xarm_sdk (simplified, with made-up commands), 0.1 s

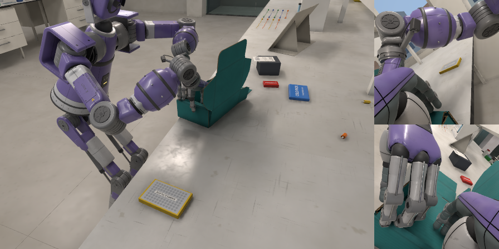R 524 -63 980, 1 4 -100, 28 96 4, 51, tips 15 15 124, 21 82 125, 4 80 125, -12 76 122. L 437 -35 991, 16 -35 -92, -39 84 -38, 40, tips 15 -20 125, 21 -74 126, 4 -76 126, -12 -75 122. Base. Camera 807 -912 1479, -31 78 -55, 94 35 -2
right.set_servo_cartesian([523.8, -62.9, 980.2, 177.9, -0.1, 163.8])
right.set_gripper_position(454)
right.move_thumb(14.6, 14.7, 124.1)
right.move_index(21.1, 81.8, 125.0)
right.move_middle(3.9, 80.1, 125.2)
right.move_ring(-12.4, 76.4, 121.6)
left.set_servo_cartesian([436.8, -34.6, 991.3, -157.5, -0.2, -155.3])
left.set_gripper_position(357)
left.move_thumb(14.6, -19.7, 124.5)
left.move_index(20.8, -74.0, 125.5)
left.move_middle(4.0, -76.1, 125.5)
left.move_ring(-12.0, -74.9, 121.9)
base.move(0.0, 0.0, 0.0)

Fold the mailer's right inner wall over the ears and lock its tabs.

right.set_servo_cartesian([522.6, -66.3, 1006.4, 175.0, -0.2, 163.7])
right.set_gripper_position(423)
right.move_thumb(14.8, 16.4, 124.8)
right.move_index(21.1, 76.9, 125.0)
right.move_middle(3.7, 81.4, 125.6)
right.move_ring(-12.3, 76.7, 121.7)
left.set_servo_cartesian([437.8, -33.9, 987.8, -158.0, 0.0, -155.3])
left.set_gripper_position(354)
left.move_thumb(14.8, -19.8, 124.5)
left.move_index(20.8, -73.7, 125.5)
left.move_middle(3.8, -74.7, 125.7)
left.move_ring(-12.1, -74.8, 121.9)
base.move(-0.1, 0.0, 0.0)
